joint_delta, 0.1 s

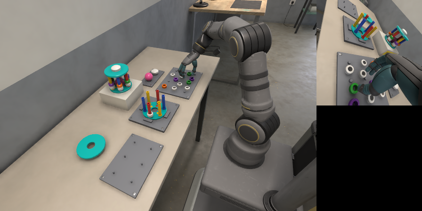R joints 23 19 -35 95 47 83 -114, 373 -238 72, 0 1 -100, 71 70 1, 36, tips 13 15 105, 17 63 106, 3 64 106. Torso joints 435. Base. Camera 163 454 545, 36 -63 -68, -90 -44 -7

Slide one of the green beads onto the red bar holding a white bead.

R515520497509512482477501t500500500i500500500m500500500 B500500500
